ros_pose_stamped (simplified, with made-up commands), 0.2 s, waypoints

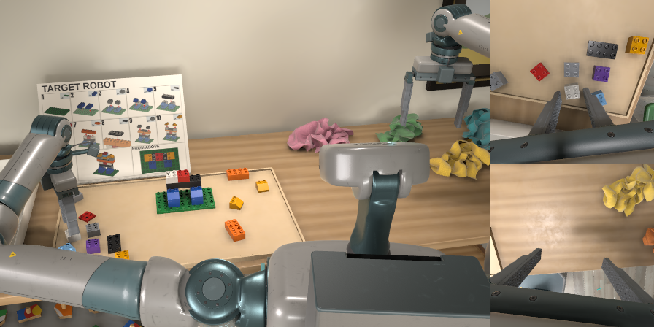R 654 -259 260, 0 0 -100, 0 -100 0, 128. L 442 642 54, 0 0 -100, -84 -54 0, 46. Base. Camera -571 167 859, 85 3 -52, 5 -100 1
right_pose: {position: {x: 0.6538, y: -0.2593, z: 0.2596}, orientation: {x: 1.000, y: 0.000, z: -0.001, w: 0.000}}
right_gripper: {position: 0.1280}
left_pose: {position: {x: 0.4418, y: 0.6418, z: 0.0539}, orientation: {x: -0.878, y: 0.478, z: -0.001, w: 0.000}}
left_gripper: {position: 0.0463}
base: {forward: 0.0000, left: 0.0000, turn_left: 0.000}

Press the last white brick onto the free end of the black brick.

right_pose: {position: {x: 0.6536, y: -0.2593, z: 0.2597}, orientation: {x: 1.000, y: 0.000, z: -0.001, w: 0.000}}
left_pose: {position: {x: 0.4416, y: 0.6423, z: 0.0534}, orientation: {x: -0.879, y: 0.477, z: 0.000, w: 0.001}}
base: {forward: -0.0002, left: 0.0000, turn_left: 0.000}
